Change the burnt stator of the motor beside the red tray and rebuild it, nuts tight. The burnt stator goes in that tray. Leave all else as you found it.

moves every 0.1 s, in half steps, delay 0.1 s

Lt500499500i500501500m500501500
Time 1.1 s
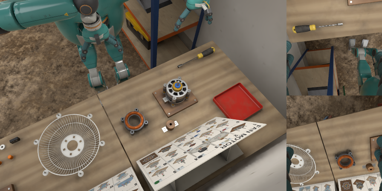C562 R456660381499600500595500531126t500425646i512574647m488574647e383613379 L549659421500600501405500468126t500575645i512426647m488426647e559628489

L493510497500512500500t500491500i500509500m500509500
L486526492500530500500t500488500i500512500m500512500
L476548488500556500500t500489500i500511500m500511500
L462568482500580500500t500492500i500511500m500511500
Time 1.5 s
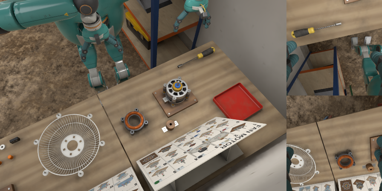C562 R456660381499600500595500531126t500425646i512574647m488574647e383613379 L547663420500600501401500483113t500565646i512436647m488436647e559628489

L455578478500594500500t500493500i500511500m500511500
L453582478498598500500t500494500i500511500m500511500
L453584478498600500500t500494500i500511500m500511500
L453584478498600500500t500494500i500511500m500511500
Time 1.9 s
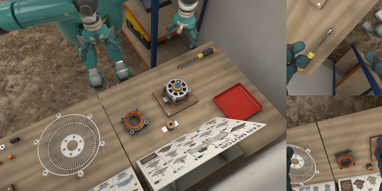C562 R456660381499600500595500531126t500425646i512574647m488574647e383613379 L537680415500600501414500550092t500557646i512448647m488448647e560629486

L453582478500600500500t500493500i500511500m500511500
L453580478500598500500t500492500i500511500m500511500
L462570482498584502500t500491500i500512500m500512500e497500462
L471552487498562502500t500491500i500510500m500510500
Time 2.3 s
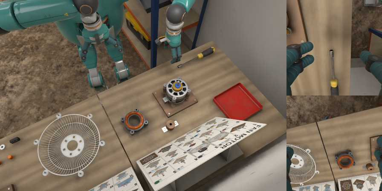C562 R456660381499600500595501531126t500425646i512574647m488574647e383613379 L527698410501600501470500595071t500549646i512461647m488461647e560630477

L482528493498538500500t500491500i500505500m500505500
L493512497t500491500i500504500m500504500
Lt500493500i500501500m500501500
Lt500492498i500509498m500509498
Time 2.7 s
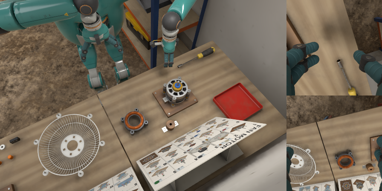C562 R456660381499600500595500531126t500425646i512574647m488574647e383612379 L524703409500600500493500600053t500538646i512468647m488468647e559630473

L500498500500500500500t500496500i500501500m500501500
Lt500492499i500505499m500505499 B503501505
Lt500498501i500497501m500497501 B510503517
Lt500499500 B519506533
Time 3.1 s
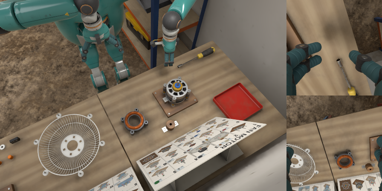C562 R458660381500600500595500532126t500425646i512574647m488574647e383612379 L525703410500600500492500600041t500531645i512473646m488473646e560630473

B528510548
Lt500501500i500498500m500498500 B535513560
B538514567
B539514569
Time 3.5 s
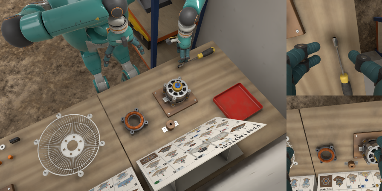C562 R486660377499600500587500549126t500425646i512574647m488574647e414612361 L548703417500600500474500597045t500531646i512470647m488470647e570630487

B538514567
B535513561
B529510550
B520507536
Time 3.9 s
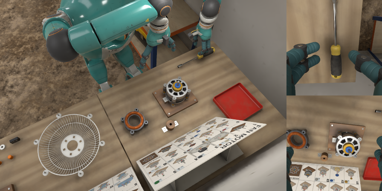C562 R516660378499600500577501564126t500425646i512574647m488574647e448612350 L569703429500600500457500590045t500531646i512469647m488469647e578630501

B510504519
hold
hold
hold
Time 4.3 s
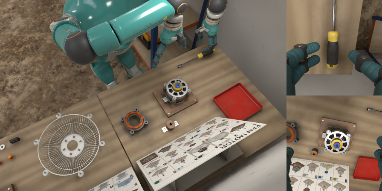C562 R521660380499600500575501566126t500425646i512574647m488574647e454612348 L572703432500600500454500589045t500531646i512469647m488469647e579630505

hold
L502502500
hold
hold
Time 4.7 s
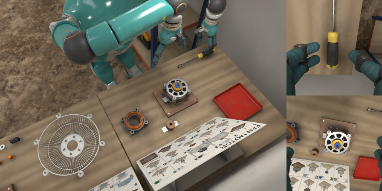C562 R520660379499600500575500566126t500425646i512574647m488574647e454612348 L572703432500600500454500589045t500531646i512469647m488469647e579630504

L500516498
L500534498500498500500
L500548498500496500500
L500554498500496500500
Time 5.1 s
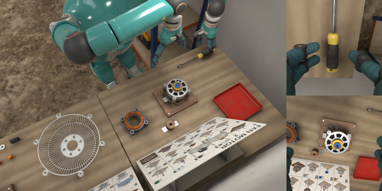C562 R520660379499600500575500566126t500425646i512574647m488574647e454612348 L572709431500600500452500588045t500531646i512469647m488469647e580632503

L500548498
L500538500500498500500
L500532500
L500532500
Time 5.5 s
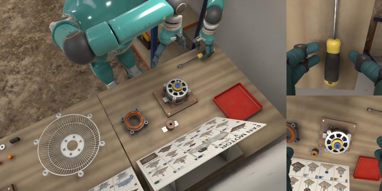C562 R520660379499600500575500566126t500425646i512574647m488574647e454612348 L572719431500600501451500587045t500531646i512469647m488469647e581634500

L500530500
L498526500
L498516500
L500506500
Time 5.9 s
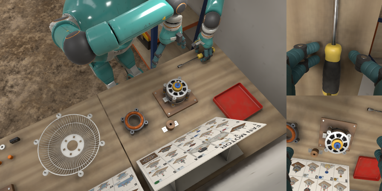C562 R520660379499600500575500566126t500425646i512574647m488574647e454612348 L572724431500600501451500587045t500531646i512469647m488469647e582636499

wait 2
Rt500508500i500492500m500492500 Lt500491500i500509500m500509500
Rt500512500i500488500m500488500 Lt500488500i500512500m500512500
Rt500511500i500489500m500489500 Lt500488500i500512500m500512500
Rt500509499i500490499m500490499 Lt500488500i500513500m500513500
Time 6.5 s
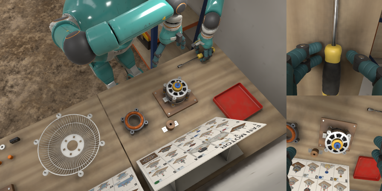C562 R520660379499600500575500566113t500434646i512564647m488564647e454612348 L572724431500600500451500587029t500523646i512477647m488477647e582636498

Rt500507500i500489500m500489500 Lt500497499i500502499m500502499
Rt500506500i500489500m500489500 Lt500486493i500510495m500511495
Rt500506500i500488500m500488500 Lt500474485i500519490m500520490
Rt500507500i500489500m500489500 Lt500469482i500524489m500524489
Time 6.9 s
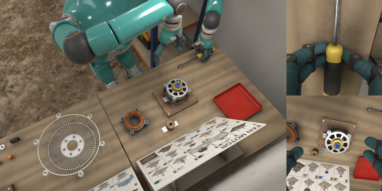C562 R520660379499600500575500566094t500442646i512553647m488553647e454612348 L572724431500600500451500587022t500519646i512481647m488481647e582636498

Rt500507500i500489500m500489500
Rt500508500i500489500m500489500 Lt500469483i500525489m500525489
Rt500508500i500495500m500495500 Lt500470483
Rt500509500i500495500m500495500
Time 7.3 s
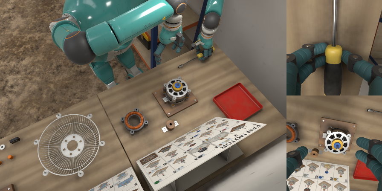C562 R520660379499600500575500566073t500450646i512541647m488541647e454612348 L572724431501600500451500587019t500517644i512482646m488482646e582636498

Rt500509500
Rt500499500i500499500m500499500
Rt500507499i500492499m500492499
Rt500503500i500499500m500499500
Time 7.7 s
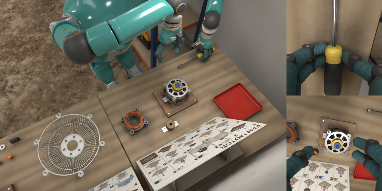C562 R520660379499600500575500566060t500459646i512537647m488537647e454612348 L572724431501600500451500587019t500517644i512482646m488482646e582636498

Rt500509499i500494499m500494499
Rt500502500i500503500m500503500
hold
hold
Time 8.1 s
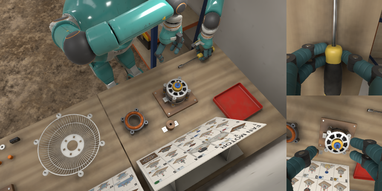C562 R520660379499600500575500566051t500464645i512532646m488532646e454612348 L572724431501600500451500587019t500517644i512482646m488482646e582636498

hold
hold
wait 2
L500490500
L500476500e495486507
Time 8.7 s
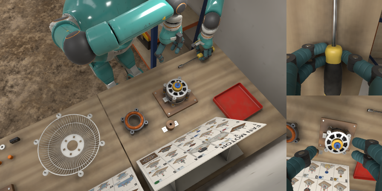C562 R520660379499600500575500566055t500464645i512536646m488536646e454612348 L572724431501600500451500587019t500517644i512482646m488482646e582636498

L500460498e494484509
L495448497e492480514
L490434492
L483416487
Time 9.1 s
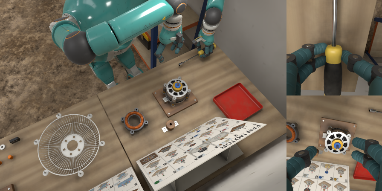C562 R520660379499600500575500566055t500464645i512536646m488536646e454613348 L572716431501600500451500587019t500517644i512482646m488482646e581633500

L478402482
L476396478
L471398475
L464402472e489460473
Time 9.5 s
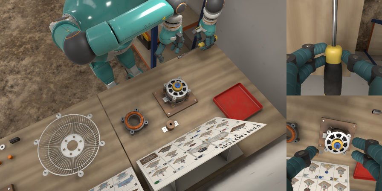C562 R520660379499600500575500566055t500464645i512536646m488536646e454613348 L567696427501600500451500587019t500517644i512482646m488482646e579628500

L464418472497482505500e488462478
L472442479491448508500
L479464485488422512500
L483472487487410517500
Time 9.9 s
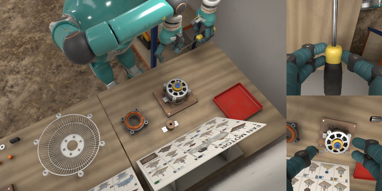C562 R520660379499600500575500566055t500464645i512536646m488536646e454612348 L560679422498600497437501578019t500517644i512482646m488482646e577621496

R500496500502510500500 L483472487487406521500e494496521
R500490500508528497500 L481474485490406522500e492492522
R502482502515552495500 L481476485490406526500e493498519
R502476502521574494500 L479478485493406530500e499508518
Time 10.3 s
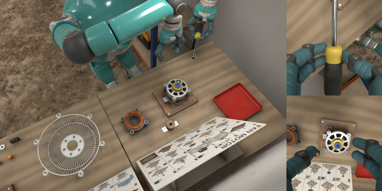C562 R521658380501600504584497555055t500464645i512536646m488536646e452612348 L555672418491598483401492511019t500517644i512482646m488482646e575620502

R505470503526588497500 L481476485494408534500
R505468503529592501500 L479478485496410535500
R504468501531592505500e471488495 L479478483499410539500
R504470501534590508500e469488495 L476478482500410543500
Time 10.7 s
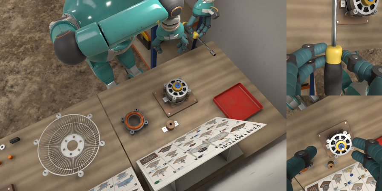C562 R522652381510598519599492491055t500464645i512536646m488536646e445609346 L551667415483594470420469448019t500517644i512482646m488482646e575621505

R505470503537588512500e474498490 L477478484500412545500
R505470503540588517500e479508485 L477480484502414546500
R504468501540586521500e481512485 L477480484505416550500e502508510
R504470501543584523500e483512485 L476480482506418554500
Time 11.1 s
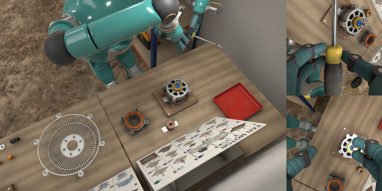C562 R523646381518592534578508438055t500464645i512536646m488536646e442609345 L546663411477588459473454416019t500517644i512482646m488482646e574621507

R505470503545582526500e485518482 L478480482508420555500
R503472504546580532500e487520482 L477478484508422557500
R502470502549576534500e489520482 L477480484509424561500e500508510
R505470503549574538500e491526481 L477480484511428563500
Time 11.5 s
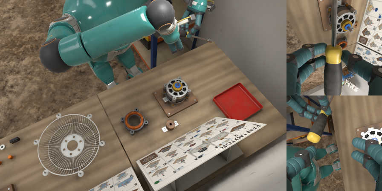C562 R524639382526583549524544413055t500464645i512536646m488536646e438613341 L541659407471580448543462418019t500517644i512482646m488482646e574623509

R504476501545564537500e496534480 L481484485512438557500
R504480501536548528500e496524487 L484486489508452545500
R502488500524528518500 L491492494505470530500
R500494502510512508500 L495494497502488514500
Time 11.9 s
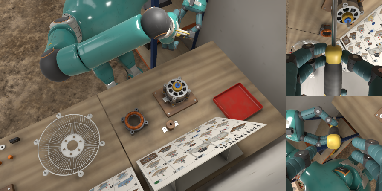C562 R525633383533572561469570435055t500464645i512536646m488536646e437618338 L536655403467571438586497450019t500517644i512482646m488482646e574624511

hold
L500500500500500500500
hold
hold
R506512509498498502500
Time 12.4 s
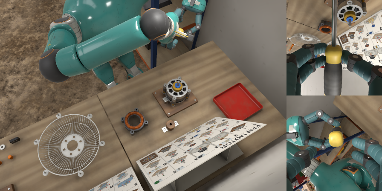C562 R525633383534571562466571438055t500464645i512536646m488536646e436618338 L536655403466570438588500452019t500517644i512482646m488482646e574624511

R513526518497498505500
R519540529497498505500
R523546537497498505500
R524552542
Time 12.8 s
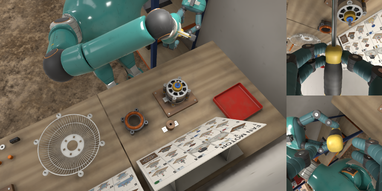C562 R528639388531573561465568436055t500464645i512536646m488536646e441620338 L536655403466570438588500452019t500517644i512482646m488482646e574624511

R522554545
R520552543
R519548537
R515536530e515506503
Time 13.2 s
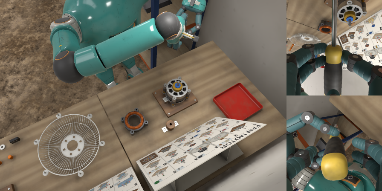C562 R533651397530574561465568435055t500464645i512536646m488536646e447623339 L536655403466570438588500452019t500517644i512482646m488482646e574624511

R510524521e509498504
R507516515 Lt500471484i500526488
R504514511
R503508506
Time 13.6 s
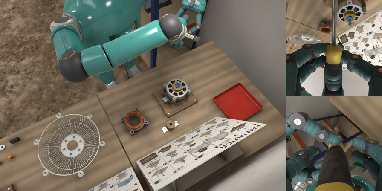C562 R535655401530574561465568435055t500464645i512536646m488536646e448622340 L536655403466570438588500452019t500517644i512482646m488482646e574624511

hold
R500500500
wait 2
R500502502
R502504502
R502504502
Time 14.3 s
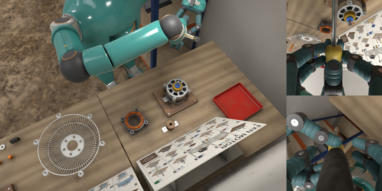C562 R535657402530574561465568435055t500464645i512536646m488536646e449623340 L536655403466570438588500452019t500517644i512482646m488482646e574624511

hold
hold
R498502500498498502500t500508500i500492500m500492500
R498502500496498503500t500512500i500488500m500488500
R498502500t500512500i500488500m500488500
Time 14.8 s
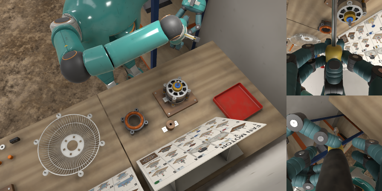C562 R535657402529574560465567435053t500465645i512535646m488535646e449623340 L536655403466571438588500452019t500517644i512482646m488482646e574624511

R500502500t500512500i500488500m500488500
Rt500511500i500488500m500488500
Rt500509497i500494498m500494498
Rt500503500i500498500m500498500
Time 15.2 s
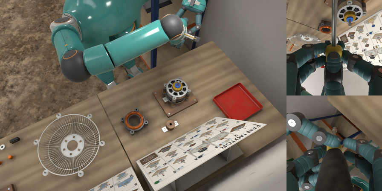C562 R535657402529575560464566434023t500480646i512520647m488520647e449623340 L536655403466570438588500452019t500517644i512482646m488482646e574624511

Rt500507498i500496499m500495499
Rt500519492i500485495m500484495
Rt500530484i500476490m500475490
Rt500532482i500475489m500474488
Rt500530483i500477490m500476489
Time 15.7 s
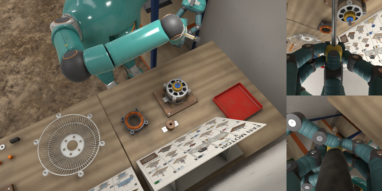C562 R535657402529575560464566434015t500483645i512515646m488516646e449623340 L536655403466570438588500452019t500517644i512482646m488482646e574624511

Rt500529485i500479491m500477490
Rt500527485m500478490
Rt500526486i500480491m500479491
Rt500526487i500481492
Rm500480491 Lt500475488i500522491m500521491
Lt500485495i500512497m500512497
Lt500506505i500493504m500492504
Lt500537507i500466505m500465505
Lt500548503i500450501m500450501
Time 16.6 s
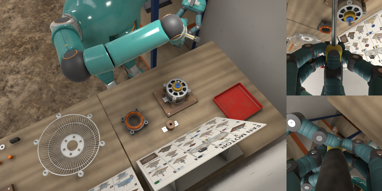C562 R535657402528575560464566434015t500484645i512516646m488517646e449623340 L536655403466570438588500452021t500518645i512480647m488481647e574624511

Lt500546498i500460499m500461499
Lt500527494i500475495m500476495
Lt500514495i500487496m500486496
Lt500508497
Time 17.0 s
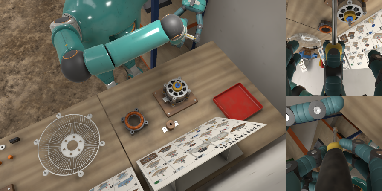C562 R535657402528575560464566434015t500484645i512516646m488517646e449623340 L536655403466570438588500452117t500568648i512435649m488435649e574624511

Lt500504499
Rt500525488 Lt500503499
L503496504t500493500i500506500m500506500
L509484515t500487500i500512500m500512500
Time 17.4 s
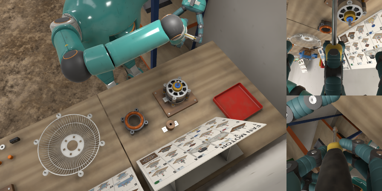C562 R535657402528575560464566434015t500484645i512516646m488517646e449623340 L536655403466571438588500452126t500576645i512427647m488426647e574624511

R500498498496502503500t500524488m500481492 L515468528t500488500m500512500
R502494487484504511500 L525454540t500495502i500503501m500503501
R503488473469508522500 L534452543502502500500t500504500i500499500m500499500
R506484456449516533500t500523489i500482492 L548472528503510495500t500501499i500501499m500501499
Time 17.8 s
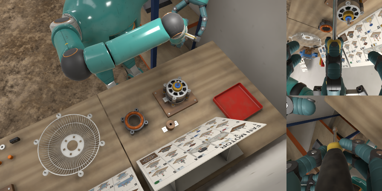C562 R535657400527579555461561431015t500483645i512516646m488517646e451620342 L539649409466570438588500452109t500563646i512438647m488438647e573626516

R507484446436520540500 L554500505507518493500t500499499i500502499
R507494448432522539500e558436599 L548528483507522493500t500496499i500502499
R506510454441520531500e550460585 L539544469507522493500t500485502i500510502m500510502
R503528461466512516500e527490538 L534548463507520495500t500500499i500501500m500500501
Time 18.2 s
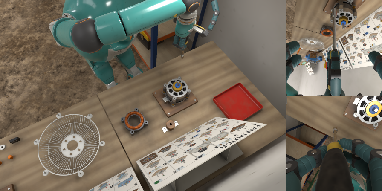C562 R536655389507599515441516421015t500483645i512516646m488517646e461607358 L549647411462574444582499442108t500564646i512439647m488439646e573626515

R500540467489504506500 L534548461505520495500t500502500i500499500m500499500
R500540476 L533548459505520493500t500505499
R502532489 L534550461505520495500
R502516498 L534550465503520495500
